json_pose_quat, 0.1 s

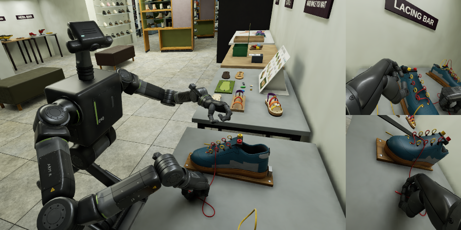R 539 -165 -4, 0 -1 -100, 60 80 -1, 0, tips 18 39 106, 21 52 108, 7 43 71, -10 40 63, -21 39 57. L 592 84 163, 21 -84 -51, -92 1 -40, 5, tips 18 -33 106, 18 -61 108, 6 -43 74, -10 -41 67, -21 -39 60. Base. Camera 668 -660 607, -31 82 -47, 94 32 -6
{"right": {"position": [0.539, -0.165, -0.004], "rotation": [0.001, 0.317, 0.948, -0.005], "gripper": 0.000, "thumb": [0.018, 0.039, 0.106], "index": [0.021, 0.052, 0.108], "middle": [0.007, 0.043, 0.071], "ring": [-0.010, 0.040, 0.063], "little": [-0.021, 0.039, 0.057]}, "left": {"position": [0.592, 0.084, 0.163], "rotation": [0.204, 0.537, -0.682, 0.452], "gripper": 0.005, "thumb": [0.018, -0.033, 0.106], "index": [0.018, -0.061, 0.108], "middle": [0.006, -0.043, 0.074], "ring": [-0.010, -0.041, 0.067], "little": [-0.021, -0.039, 0.060]}, "base": [0.000, 0.000, 0.000]}

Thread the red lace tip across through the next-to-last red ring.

{"right": {"position": [0.538, -0.165, -0.005], "rotation": [0.000, 0.317, 0.948, -0.006], "thumb": [0.018, 0.045, 0.103], "index": [0.021, 0.046, 0.104], "middle": [0.007, 0.043, 0.068], "ring": [-0.010, 0.040, 0.060], "little": [-0.020, 0.039, 0.055]}, "left": {"position": [0.593, 0.083, 0.161], "rotation": [0.207, 0.537, -0.680, 0.455], "middle": [0.006, -0.044, 0.075]}}
